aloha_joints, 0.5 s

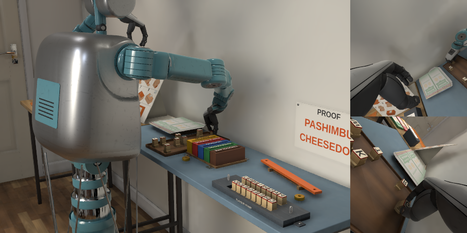R joints 89 10 -113 51 129 -33 -65, 617 -18 38, 18 -3 -98, 14 99 0, 4, tips 16 33 124, 16 60 125, 7 44 71. L joints 108 58 -49 127 87 -112 63, 412 250 429, 0 0 -100, -100 0 0, 39, tips 15 -19 124, 24 -74 125, 6 -74 125. Torso joints 256. Base. Camera -729 -1403 589, 61 75 -24, 77 -64 -3
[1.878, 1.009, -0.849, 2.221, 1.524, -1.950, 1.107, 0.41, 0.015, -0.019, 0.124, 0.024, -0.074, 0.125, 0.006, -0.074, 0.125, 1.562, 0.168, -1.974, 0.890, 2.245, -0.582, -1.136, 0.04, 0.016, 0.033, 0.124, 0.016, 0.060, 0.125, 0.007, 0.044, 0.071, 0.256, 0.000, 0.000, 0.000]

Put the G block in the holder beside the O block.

[1.878, 1.008, -0.850, 2.221, 1.524, -1.950, 1.108, 0.41, 0.015, -0.019, 0.124, 0.024, -0.073, 0.126, 0.006, -0.074, 0.125, 1.696, 0.247, -1.983, 1.067, 2.199, -0.607, -1.010, 0.00, 0.017, 0.049, 0.118, 0.019, 0.044, 0.119, 0.007, 0.044, 0.066, 0.257, 0.000, 0.000, 0.000]
